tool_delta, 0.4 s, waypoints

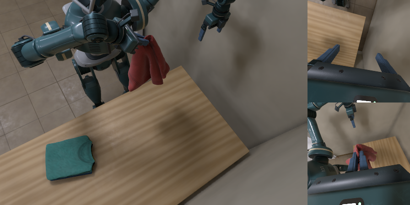R 12 565 512, 64 64 42, 54 1 -84, 7. L 340 754 750, 0 100 0, 85 0 53, 110. Base. Camera 2010, 7 90 43, 100 -8 0

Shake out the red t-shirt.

R474500521500500500500 B500500500
